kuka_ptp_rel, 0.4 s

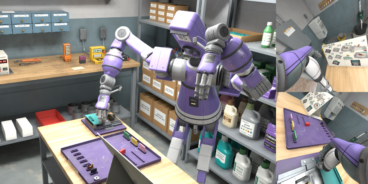R joints 62 125 -90 126 30 5 53, 245 -459 70, 0 0 -100, 99 15 0, 15, tips 17 30 124, 25 58 126, 6 64 125, -9 42 57. L joints 126 25 -47 84 59 -114 43, 569 124 454, 0 0 -100, -100 0 0, 96, tips 15 12 123, 21 -106 124, 4 -106 125, -13 -107 122. Torso joints 412. Base. Camera 1639 303 834, -87 -35 -35, -39 92 4

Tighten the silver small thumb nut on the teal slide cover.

R: PTP_REL {A1 -12.41, A2 -1.76, A3 8.03, A4 -6.69, A5 -8.62, A6 14.39, A7 -0.96}
R: GRIP(17.6)
R: SET_thumb({thumb_x -2.1, thumb_y 2.6, thumb_z -0.1})
R: SET_index({index_x -0.7, index_y 2.0, index_z 0.1})
R: SET_middle({middle_x 1.0, middle_y 2.7, middle_z -0.4})
R: SET_ring({ring_x -0.7, ring_y -1.7, ring_z 9.3})
L: PTP_REL {A1 -0.11, A2 0.04, A3 -0.01, A4 0.00, A5 -0.02, A6 0.08, A7 -0.03}
